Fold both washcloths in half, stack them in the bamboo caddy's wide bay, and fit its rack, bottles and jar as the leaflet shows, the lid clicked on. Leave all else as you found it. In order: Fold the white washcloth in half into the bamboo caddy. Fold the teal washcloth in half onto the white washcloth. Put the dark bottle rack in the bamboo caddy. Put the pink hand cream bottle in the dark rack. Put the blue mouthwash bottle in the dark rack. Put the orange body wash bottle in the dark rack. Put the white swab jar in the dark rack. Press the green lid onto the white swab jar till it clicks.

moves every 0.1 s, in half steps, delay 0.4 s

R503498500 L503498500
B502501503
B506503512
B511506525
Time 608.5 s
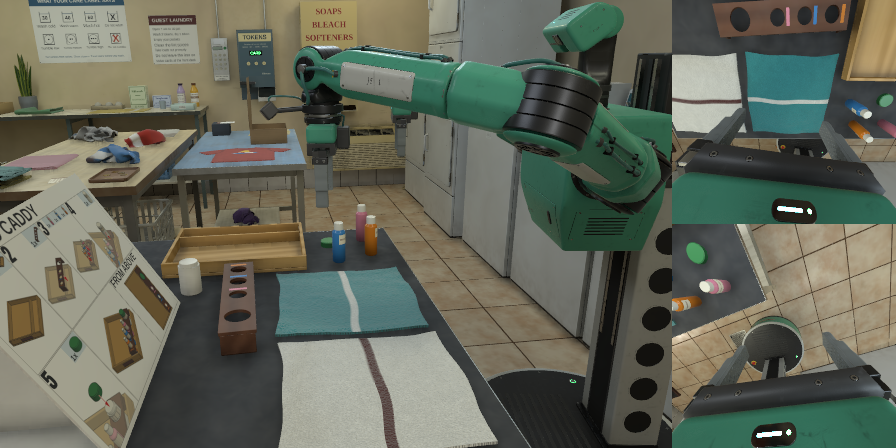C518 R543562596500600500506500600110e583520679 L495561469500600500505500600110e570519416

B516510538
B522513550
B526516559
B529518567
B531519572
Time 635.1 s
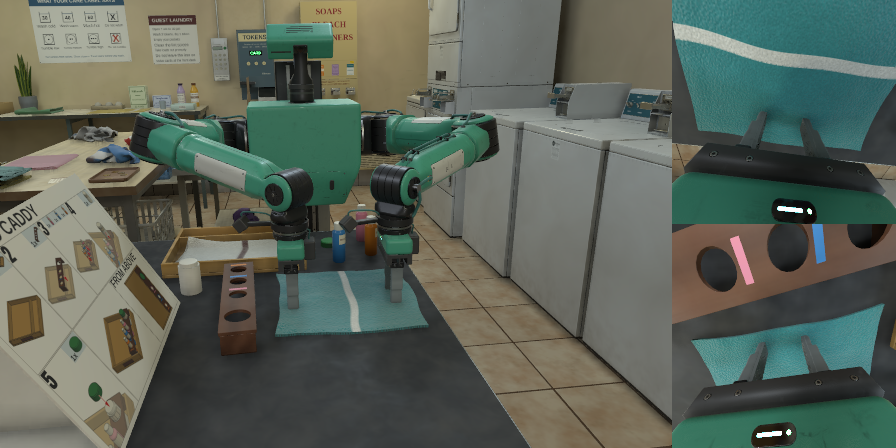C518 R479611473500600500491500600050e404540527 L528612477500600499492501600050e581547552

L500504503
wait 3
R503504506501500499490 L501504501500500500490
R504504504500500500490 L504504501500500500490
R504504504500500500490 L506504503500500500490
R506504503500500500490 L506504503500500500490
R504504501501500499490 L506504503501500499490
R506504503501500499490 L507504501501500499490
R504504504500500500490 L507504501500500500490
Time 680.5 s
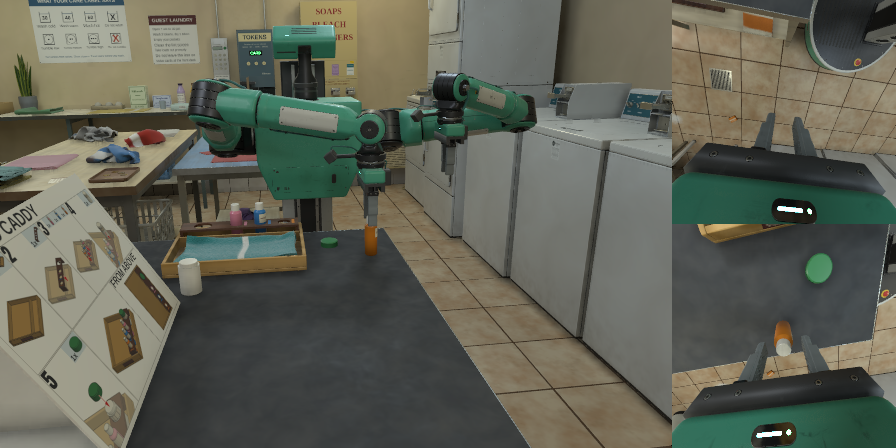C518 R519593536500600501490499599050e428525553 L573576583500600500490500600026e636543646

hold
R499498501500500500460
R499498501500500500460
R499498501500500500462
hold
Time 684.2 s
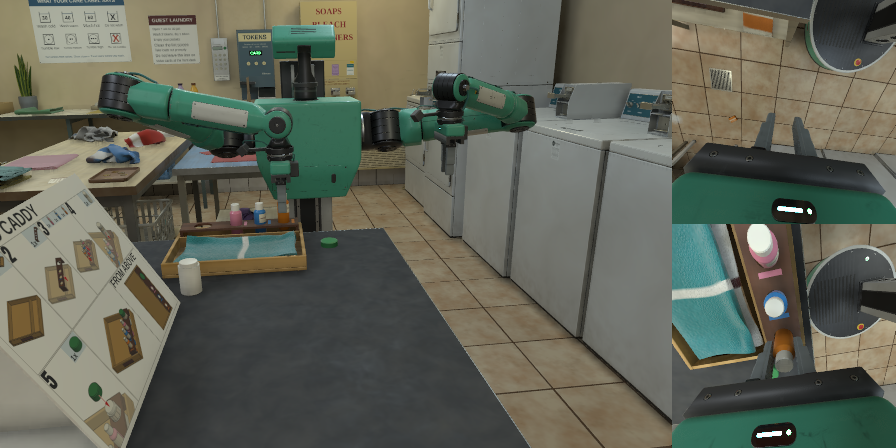C518 R465593563499600501490499599028e374520563 L573576583500600500490500600026e637543646

hold
hold
R499498501500500500514
hold
hold
R499500501
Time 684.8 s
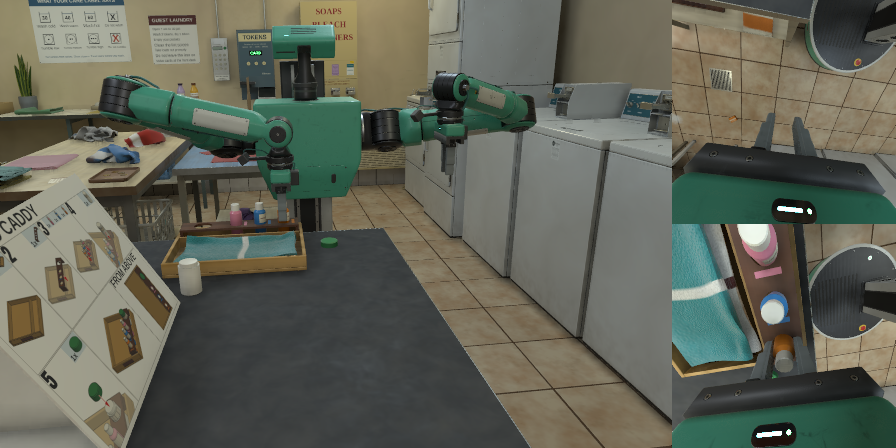C518 R465597563500600501490499599028e374522562 L573576583500600500490500600026e637543646

R499488501
R499466501
R494440492
R487422479500498500500
R474426455500496500503
R460448429500494500500e466496520
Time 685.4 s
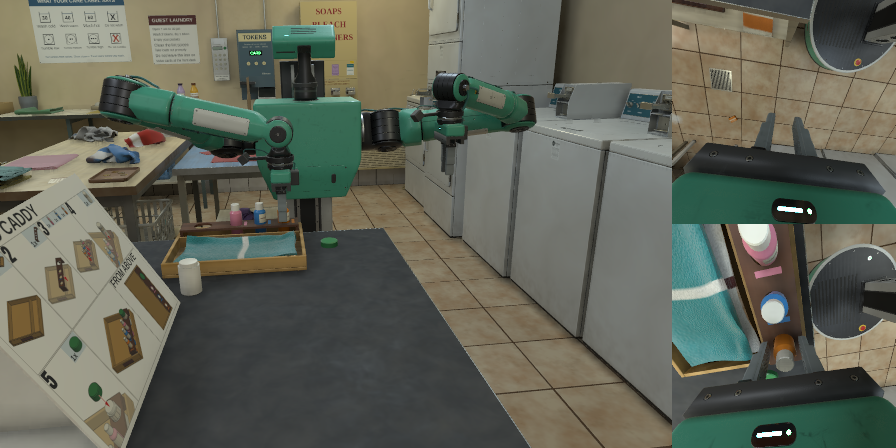C518 R465597563499600501490499599042e374522562 L573576583500600500490500600026e637543646

R449472412500494500505e466510514
R446488407500492500500e472520509
R448498405500492500500e477524503
R448504405500492500500e484524499
R448508405499494501505e489522497
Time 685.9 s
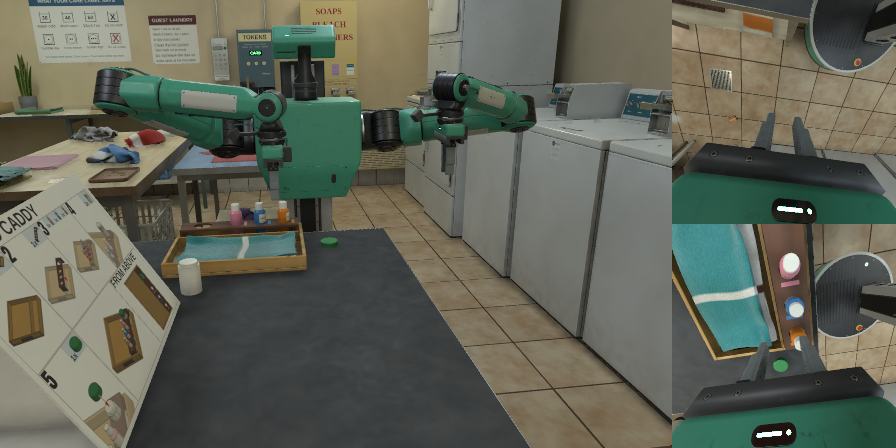C518 R461580554500600501487499599045e369518567 L573576583500600500490500600026e637543646

R446512404497494500500e494524494
R448514405497492500503e500524492
R448514405500492500500e506522489
R448516405499492501503e513520484
R449516407499494501500
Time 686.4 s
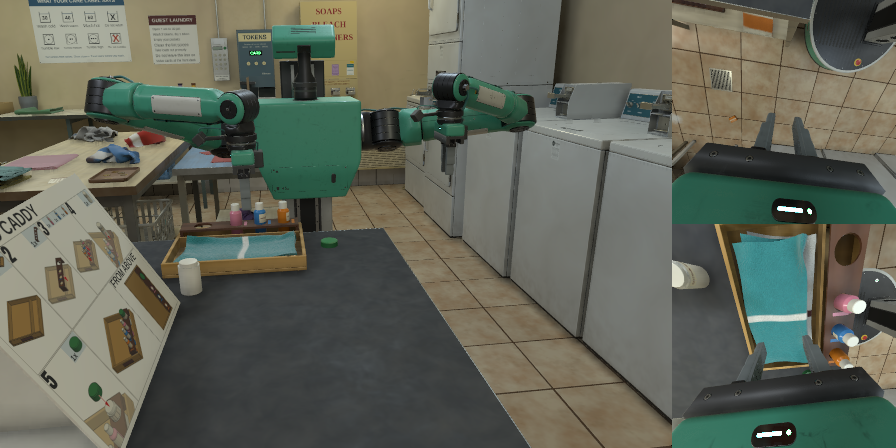C518 R447579529500600502481498598054e363523568 L573576583500600500490500600026e637543646

R450520411497494500500
R452528415497492500500
R462534431499494501503
R476536456
R489528480497498500500
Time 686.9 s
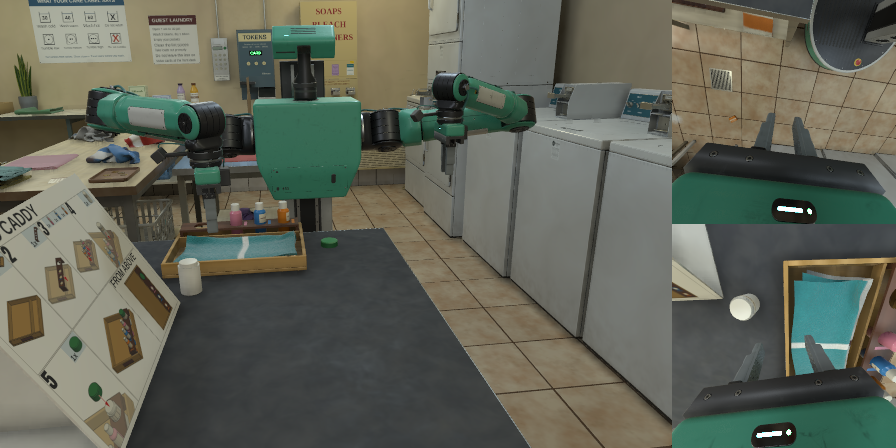C518 R433583503500600502474498597060e364529565 L573575583500600500490500600026e637543646

R496512496
hold
R501498501500500500500
hold
hold
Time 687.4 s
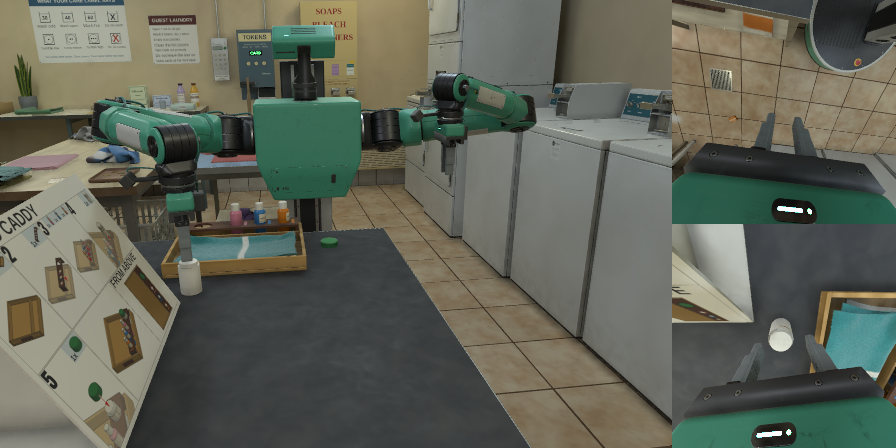C518 R425592487500600501470499595063e368535561 L573576583500600500490500600026e637543646

R500516500
R501534499
R503540497
R501532499
R501516501
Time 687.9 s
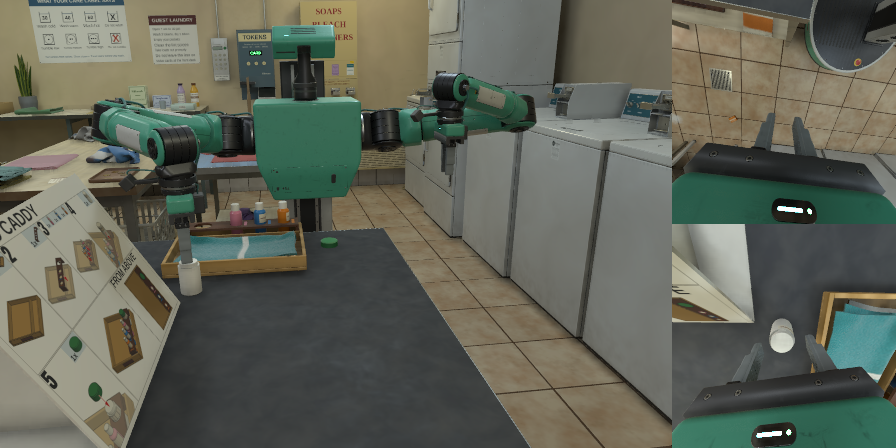C518 R425592487500600501470499595063e368535561 L573576583500600500490500600026e637543646

R500504503
hold
R499498501500500500460
R499498501500500500460
R499498501500500500460
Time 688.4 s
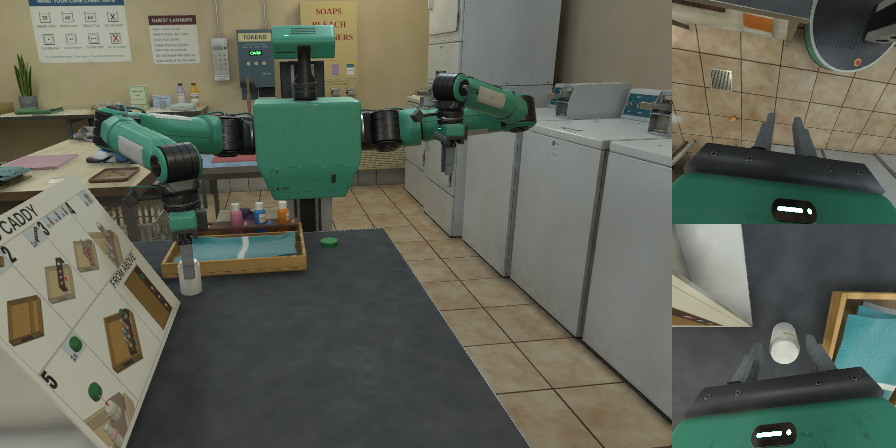C518 R426600486500600501470499595063e369539560 L573576583500600500490500600026e637543646

R500498503500500500490
R500498503500500500490
R500498503500500500490
R499498501
hold
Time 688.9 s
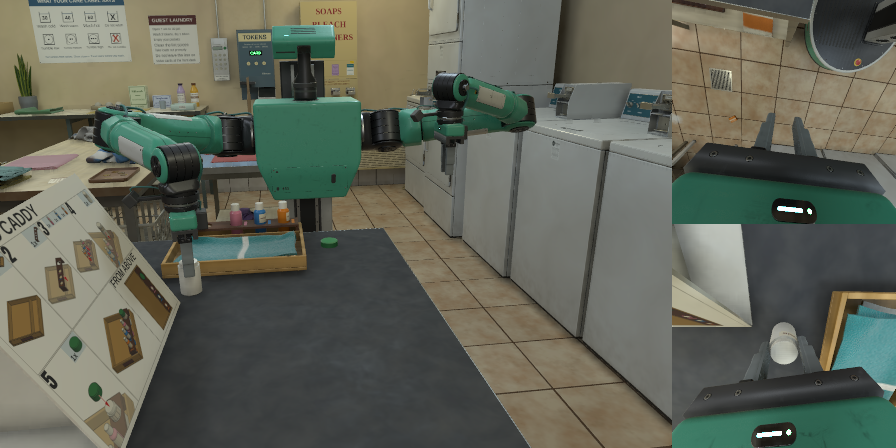C518 R426600486500600501470499595040e369539559 L573576583500600500490500600026e637543646

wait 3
R499478504
R497456511e499474507
R494440537
R490438564
R486444585
R485454595
R485466600
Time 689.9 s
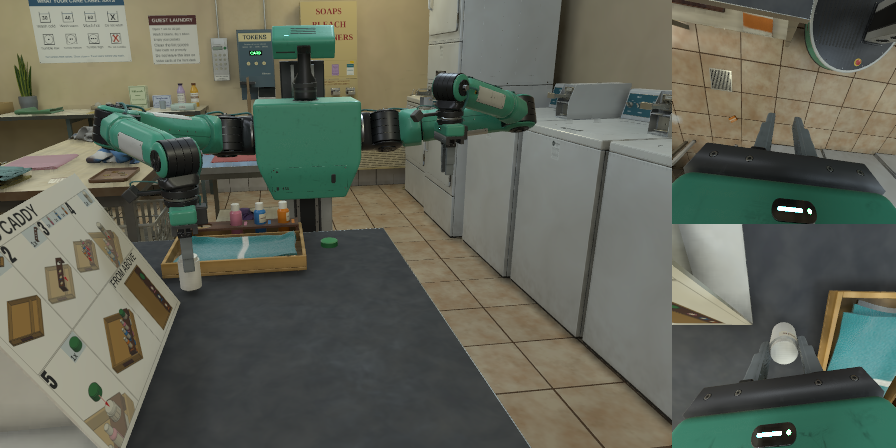C518 R426596487500600501470499595040e369536560 L573576583500600500490500600026e637543646

R485472603
R483474605e446490551
R485474603e449492551
R485476606e452498551
R485478606e456500550
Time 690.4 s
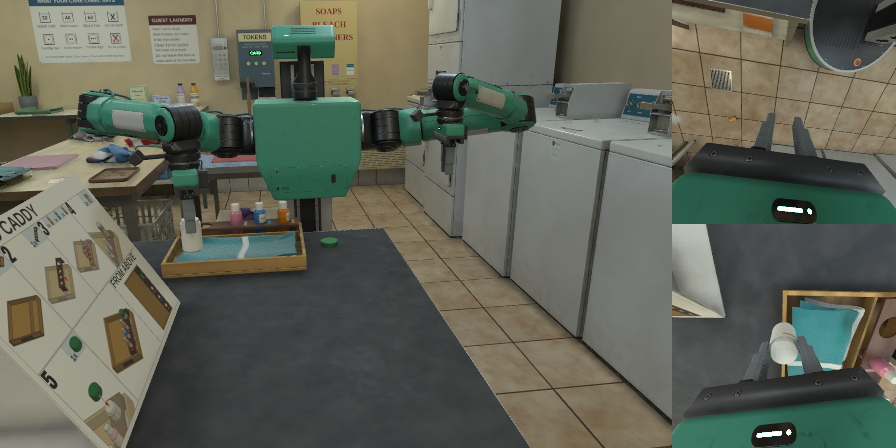C518 R423583508500600501470499595040e354530571 L573576583500600500490500600026e637543646

R485480603
R485484603
R485498598
R487512586
R493526555
